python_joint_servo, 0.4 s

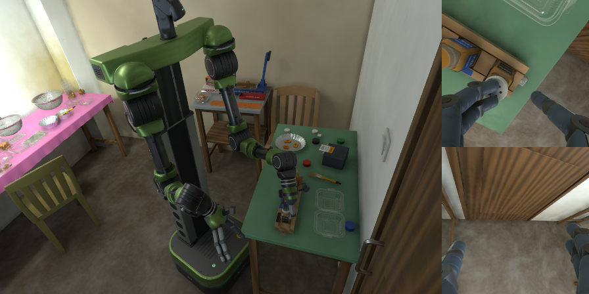R joints 20 0 129 37 -112 51, 524 -300 242, 69 -13 -72, 27 -87 41, 126, tips 0 -75 146, 12 74 147, -12 74 147. L joints -20 12 99 15 -74 158, 555 17 127, 0 1 -100, 73 -68 0, 41, tips 0 29 145, 12 -29 146, -12 -29 146. Torso joints 657. Base. Camera 918 -687 1091, -56 56 -61, 76 64 -11
right.servo_j([0.348, 0.003, 2.253, 0.644, -1.961, 0.895])
right.gripper.move(0.126)
right.move_thumb(0.000, -0.075, 0.146)
right.move_index(0.012, 0.074, 0.147)
right.move_middle(-0.012, 0.074, 0.147)
left.servo_j([-0.355, 0.218, 1.727, 0.256, -1.298, 2.759])
left.gripper.move(0.041)
left.move_thumb(0.000, 0.029, 0.145)
left.move_index(0.012, -0.029, 0.146)
left.move_middle(-0.012, -0.029, 0.146)
torso.move(0.657)
base.move(0.000, 0.000, 0.000)

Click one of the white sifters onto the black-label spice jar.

right.servo_j([0.346, 0.010, 2.245, 0.642, -1.961, 0.897])
left.servo_j([-0.354, 0.209, 1.681, 0.264, -1.247, 2.744])
left.gripper.move(0.040)
left.move_thumb(0.000, 0.028, 0.145)
left.move_index(0.012, -0.027, 0.147)
left.move_middle(-0.012, -0.027, 0.147)
torso.move(0.656)
